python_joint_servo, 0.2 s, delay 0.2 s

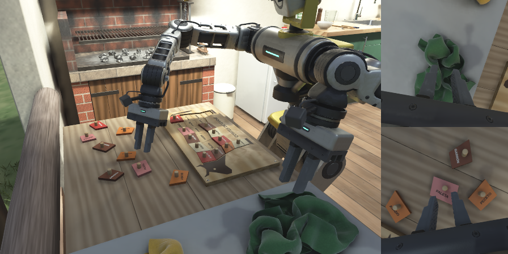R joints 98 8 -109 74 -86 55 24, 545 48 71, 27 25 -93, 69 -73 0, 25. L joints 130 103 -108 128 -92 100 34, 314 420 173, 25 4 -97, 15 -99 0, 25. Torso joints 388. Base. Camera 613 746 498, -26 -84 -47, -95 30 0
right.servo_j([1.706, 0.141, -1.904, 1.298, -1.508, 0.958, 0.416])
right.gripper.move(0.025)
left.servo_j([2.263, 1.794, -1.879, 2.228, -1.607, 1.745, 0.586])
left.gripper.move(0.025)
torso.move(0.388)
base.move(0.000, 0.000, 0.000)

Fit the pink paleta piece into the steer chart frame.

right.servo_j([1.694, 0.131, -1.906, 1.278, -1.512, 0.952, 0.409])
left.servo_j([2.262, 1.794, -1.879, 2.227, -1.607, 1.745, 0.586])
